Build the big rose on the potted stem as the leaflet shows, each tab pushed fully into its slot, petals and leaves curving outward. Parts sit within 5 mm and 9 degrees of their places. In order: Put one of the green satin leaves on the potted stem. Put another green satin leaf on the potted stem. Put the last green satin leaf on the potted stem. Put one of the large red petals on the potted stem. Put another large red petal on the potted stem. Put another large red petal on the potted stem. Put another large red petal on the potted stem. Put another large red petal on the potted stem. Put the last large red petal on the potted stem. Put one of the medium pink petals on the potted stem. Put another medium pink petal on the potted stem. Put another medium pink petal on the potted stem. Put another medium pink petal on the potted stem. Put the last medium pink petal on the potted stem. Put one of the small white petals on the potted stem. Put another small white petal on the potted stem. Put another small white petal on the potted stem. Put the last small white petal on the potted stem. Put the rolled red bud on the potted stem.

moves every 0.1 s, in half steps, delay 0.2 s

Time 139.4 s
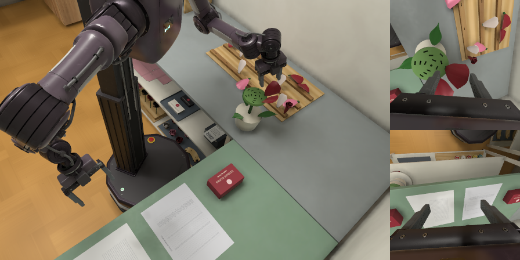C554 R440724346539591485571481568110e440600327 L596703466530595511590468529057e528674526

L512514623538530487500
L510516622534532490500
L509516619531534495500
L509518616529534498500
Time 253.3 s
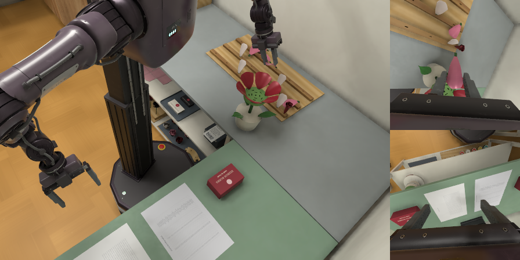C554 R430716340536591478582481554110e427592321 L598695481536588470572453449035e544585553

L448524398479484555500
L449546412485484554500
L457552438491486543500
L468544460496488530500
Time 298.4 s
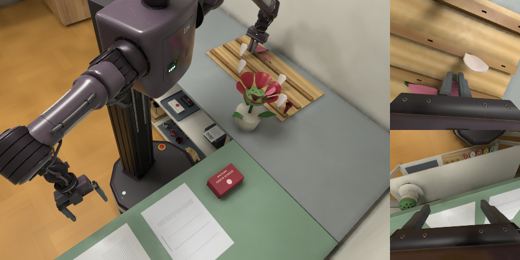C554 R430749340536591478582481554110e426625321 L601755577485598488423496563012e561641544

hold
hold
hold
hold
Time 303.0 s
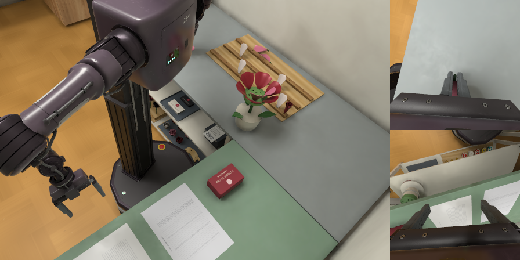C554 R430738340536591478582481554110e427614320 L503749580474595519566503575009e493614556

R500464500e500464500 L503464499e500466500
R501464498e501466498 L502466501e500466500
R500462500e500462500 L500462500e500462500
R503464499e497464501 L501464498e500464500
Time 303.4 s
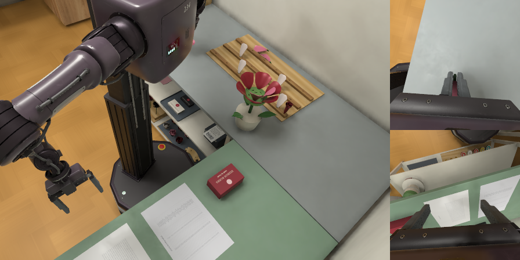C554 R429729340536591478582481554110e427605321 L503740580474595519566503575009e493605556

R503462499e500462500 L501462498e500464500
R500464500e500464500 L500464500e500464500
R500472500e495470501 L500470500e502470501
R500482500e492478502 L502482501e503482502
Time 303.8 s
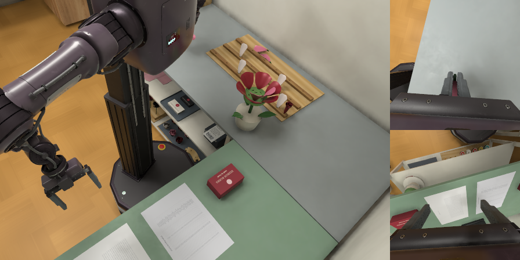C554 R429720340536591478582481554110e427597320 L503731580474595519566503575009e493597556

hold
L500500500
R501500498
hold
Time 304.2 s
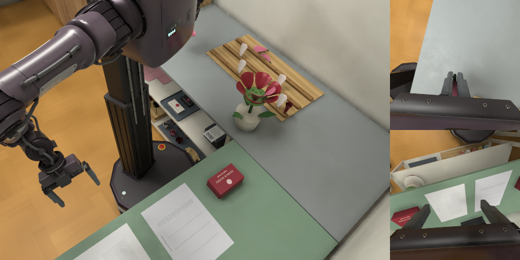C554 R429716340536591478582481554110e426592321 L503727581474595519566503575009e493593556

hold
L478478499507500500500e488474493
L457456503514502499500e479448485
L462430522524506498500e500420484
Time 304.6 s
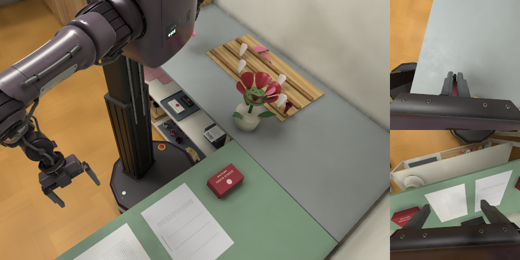C554 R429717340536591478582481554110e426592321 L503727580474595519566502575009e493593556

L485410542531510495500e534404485
L527412541530516492500e563410488
L563436530526520492500e584436496
L574498499510518494500e600490515
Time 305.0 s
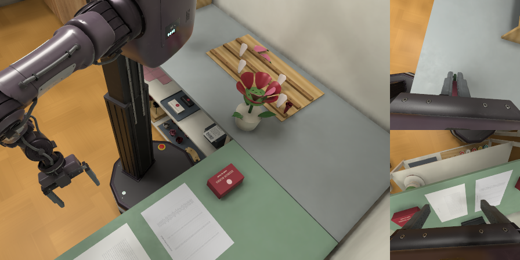C554 R429717340536591478582480554110e426592321 L497710587479590539570486570009e494576553

L564554475495514497500e589538526
L535562472491508499500e554548522
L508546482493500500500
L498536487493498500500e542528508
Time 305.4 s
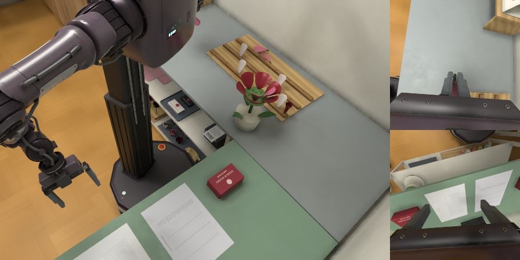C554 R430717340536591478582481554110e426592321 L511712585488588545577480560009e514573555

L496536486493498500500e609536499
L494538483492498502500e620546493
L491550481491496504500e605564487
L482566483488492505500e600588480
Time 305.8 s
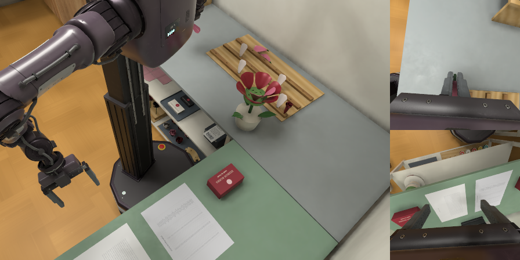C554 R429717340536591478582480554110e426592321 L510721582487591540577484562009e528581556

L473580482484490507500e592610470
L469590489484486507500e572624461
L471600495484484507500e538628462
L483598502487486506500e505612471
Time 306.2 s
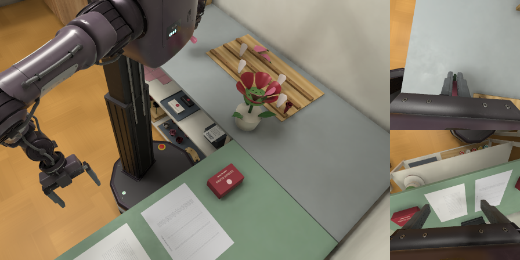C554 R430716340536591478582481554110e426592321 L506737579480593530573494568009e550600551

L497588512493490505500e484588479
L506568513e477560489
L505548507499498502500e478540494
L502532504e487526495
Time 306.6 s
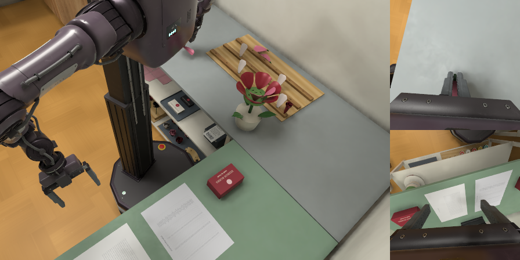C554 R430716340536591478582481554110e426592321 L504758580474595520566503575009e554625545

L500520500e490516497
L500508500
L502502501
hold
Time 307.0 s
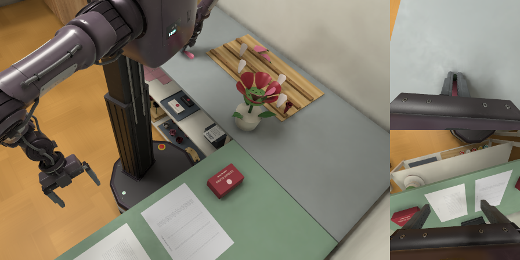C554 R430716340536591478582481554110e426592321 L504765580473594519566503575009e550632543

hold
hold
hold
L502500501
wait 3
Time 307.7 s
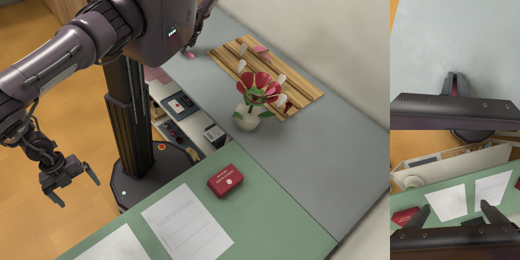C554 R430717340536591478582481554110e426592321 L504765581473594519566503575009e549632543

L501500498500500500517
hold
L500500500
hold
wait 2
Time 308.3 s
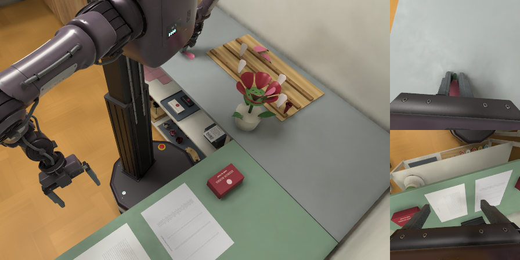C554 R430716340536591478582481554110e426592321 L504765580474594519566503575024e550632543

L501490498
L507472495502500501500
L519464488509500508540
L531470472524500523540
